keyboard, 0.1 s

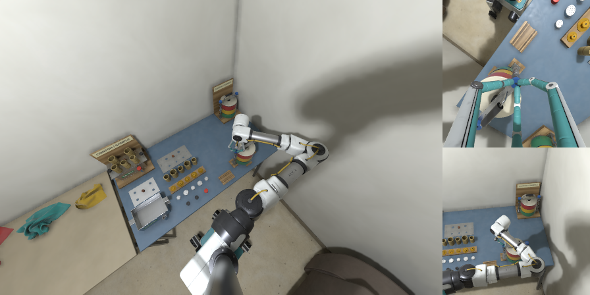R 103 892 513, 0 100 1, -72 -1 69, 9, tips 0 -13 200, 9 5 199, -7 7 199. Base. Head -46 59. Camera 1101, 0 86 51, 100 0 0

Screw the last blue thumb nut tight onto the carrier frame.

> e12 z6 middle -2 -1 0
